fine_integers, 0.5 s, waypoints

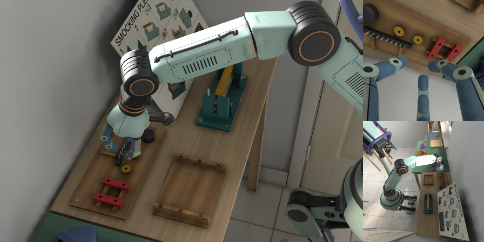R 582 244 126, 26 3 -96, 11 99 7, 31, tips 0 -36 147, 15 8 147, -15 8 146. Base. Camera 171 927 1051, 24 -64 -73, -95 -31 -4
58170,24388,12563,1756,28715,743,3077,0,-3597,14698,1493,830,14657,-1502,821,14645,0,0,0

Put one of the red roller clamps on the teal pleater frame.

60132,28902,6831,-259,29377,22,3083,0,-3660,14650,1499,842,14654,-1541,760,14670,-67,-23,4
